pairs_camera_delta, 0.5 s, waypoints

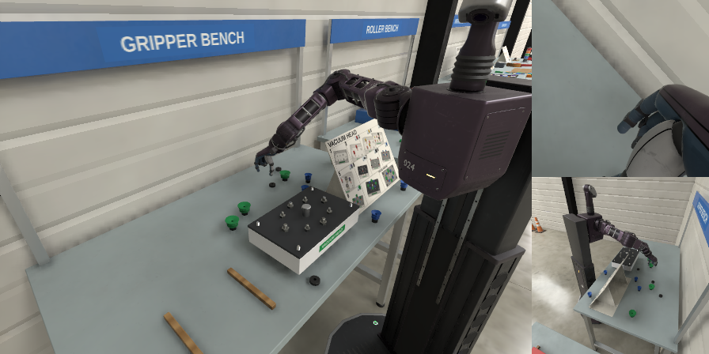R -6 -23 1116, 3 88 47, -80 -26 53, 32, tips 13 9 105, 13 70 105, 5 36 63, -9 34 55, -18 33 50. Base. Camera 635, -3 -88 -47

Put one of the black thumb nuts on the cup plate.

position x=+29 y=+6 z=+102 rotation rx=+0.8 ry=+30.0 rz=+16.0 grip=-1 thumb thumb_x=+0 thumb_y=+0 thumb_z=+0 index index_x=+0 index_y=+0 index_z=+0 middle middle_x=+0 middle_y=+0 middle_z=+0 ring ring_x=+0 ring_y=+0 ring_z=+0 little little_x=+0 little_y=-1 little_z=-1 | base forward=+0 left=+0 turn_left=+0.0
